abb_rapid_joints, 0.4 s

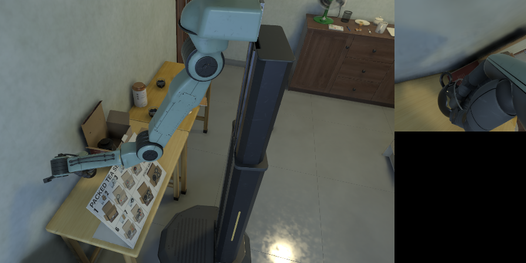R joints -14 22 64 -42 -96 78, 595 -15 841, -24 -14 -96, 34 -94 5, 0, tips 20 45 148, 30 63 149, 8 64 150, -14 51 68. Torso joints 767. Base. Camera 64 755 1881, 2 -73 -68, -100 -6 4
MoveAbsJ [-13.9,22.2,64.1,-41.7,-96.0,78.1], vmax, fine, tool0;
g_MoveTo 0.0;
Set_thumb [19.9,44.5,147.6];
Set_index [30.0,63.3,149.4];
Set_middle [8.2,64.0,149.6];
Set_ring [-13.5,51.2,67.7];
Set_torso [767.1];
Set_base [0.0,0.0,0.0];

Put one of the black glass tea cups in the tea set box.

MoveAbsJ [-14.5,14.9,86.7,-44.2,-100.3,59.7], vmax, fine, tool0;
Set_thumb [22.8,66.8,139.0];
Set_index [28.1,54.1,145.6];
Set_middle [7.0,52.8,144.0];
Set_ring [-13.5,50.7,68.1];
Set_base [0.1,0.0,0.0];
